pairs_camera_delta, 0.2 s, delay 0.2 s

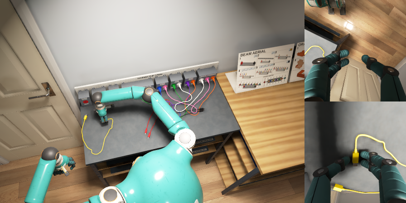R -319 112 1518, -3 56 83, 37 77 -51, 23, tips 0 -21 146, 12 20 147, -12 20 147. L -456 359 1222, -1 52 86, -77 54 -34, 28, tips 0 23 145, 12 -22 146, -12 -22 146. Base. Camera 1384, 2 -53 -85

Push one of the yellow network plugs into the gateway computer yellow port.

R: position x=+1 y=+6 z=+11 rotation rx=+0.2 ry=+0.1 rz=+0.1 grip=+1 thumb thumb_x=+0 thumb_y=-1 thumb_z=+0 index index_x=+0 index_y=+0 index_z=+0 middle middle_x=+0 middle_y=+0 middle_z=+0 | L: position x=+0 y=+0 z=+0 grip=-1 thumb thumb_x=+0 thumb_y=+0 thumb_z=+0 index index_x=+0 index_y=-1 index_z=+0 middle middle_x=+0 middle_y=-1 middle_z=+0
